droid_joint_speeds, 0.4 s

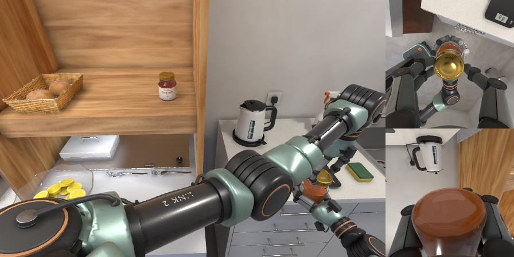R joints 40 -13 35 91 -53 162, 697 108 209, 45 89 1, -89 45 0, 0, tips 0 -9 134, 12 7 135, -12 8 135. L joints 72 -17 37 -6 -109 164, 674 66 303, 0 0 -100, 86 -51 0, 52, tips 0 34 145, 12 -35 147, -12 -35 147. Torso joints 886. Camera 121 60 763, 59 55 -59, 68 -73 0

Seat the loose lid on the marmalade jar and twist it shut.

[0.00, 0.00, 0.00, 0.00, 0.00, 0.00, 1.00, 0.000, 0.000, 0.000, 0.000, 0.000, 0.000, 0.000, 0.000, 0.000, -0.07, 0.00, 0.09, -0.02, -0.02, -0.02, 0.71, 0.000, 0.000, 0.000, 0.000, 0.000, 0.000, 0.000, 0.000, 0.000, 0.000]
